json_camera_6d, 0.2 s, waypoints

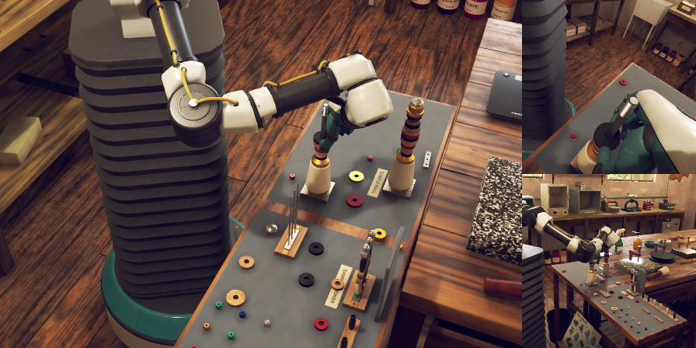R 132 -72 1388, -33 67 66, 11 -67 73, 19, tips 18 23 107, 17 70 108, 6 44 68, -10 41 60, -21 40 54. Base. Camera 1895, 1 -74 -67
{"arm": {"position": [0.132, -0.072, 1.388], "rotation": [-0.936, -0.321, -0.148, 0.114, -0.670, 0.733], "gripper": 0.019, "thumb": [0.018, 0.023, 0.107], "index": [0.017, 0.070, 0.108], "middle": [0.006, 0.044, 0.068], "ring": [-0.010, 0.041, 0.060], "little": [-0.021, 0.040, 0.054]}, "base": [0.000, 0.000, 0.000]}

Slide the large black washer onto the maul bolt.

{"arm": {"position": [0.132, -0.072, 1.388], "rotation": [-0.936, -0.319, -0.146, 0.114, -0.670, 0.733], "gripper": 0.024, "thumb": [0.017, 0.018, 0.107], "index": [0.016, 0.074, 0.108], "middle": [0.006, 0.044, 0.068], "ring": [-0.010, 0.041, 0.059], "little": [-0.021, 0.040, 0.054]}, "base": [0.000, 0.000, 0.000]}
